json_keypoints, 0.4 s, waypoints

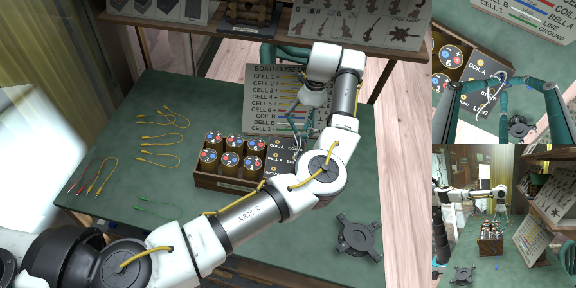R 620 -532 235, 0 -1 -100, -5 -100 1, 24, tips 0 -18 200, 16 9 200, -16 9 200. Base. Camera -65 -389 992, 60 14 -78, 19 -98 -3
{"arm": {"points": [619.8, -531.1, 354.7, 621.0, -510.5, 234.5, 618.6, -554.0, 235.0], "thumb": [0.0, -18.3, 200.0], "index": [16.0, 8.9, 199.9], "middle": [-15.7, 8.9, 199.6]}, "base": [0.0, 0.0, 0.000]}

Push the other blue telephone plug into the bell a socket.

{"arm": {"points": [606.0, -578.2, 392.5, 617.4, -570.8, 271.5, 591.3, -603.1, 274.2], "thumb": [0.0, -17.0, 199.8], "index": [15.8, 8.6, 200.0], "middle": [-15.6, 8.7, 199.6]}, "base": [0.0, 0.1, 0.000]}
